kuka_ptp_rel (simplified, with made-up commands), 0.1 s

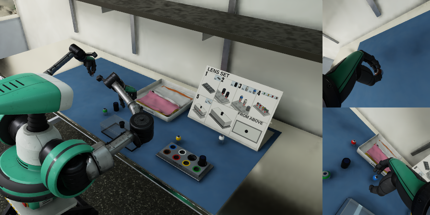R joints 104 11 -82 85 -122 83 -115, 569 92 107, 4 1 -100, 99 16 4, 44, tips 15 18 124, 24 76 125, 6 77 126, -10 40 66, -21 40 59. L joints 89 56 -52 63 51 -77 28, 655 513 119, 4 3 -100, -88 -47 -5, 17, tips 15 -30 124, 23 -60 125, 6 -62 126, -10 -43 56, -22 -42 51. Torso joints 208. Base. Camera -241 -873 906, 62 55 -55, 66 -75 0

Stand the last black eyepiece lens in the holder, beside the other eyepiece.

R: PTP_REL {A1 -0.07, A2 -1.07, A3 -0.04, A4 -1.18, A5 0.11, A6 -1.07, A7 -1.15}
R: GRIP(44.8)
L: GRIP(1.9)
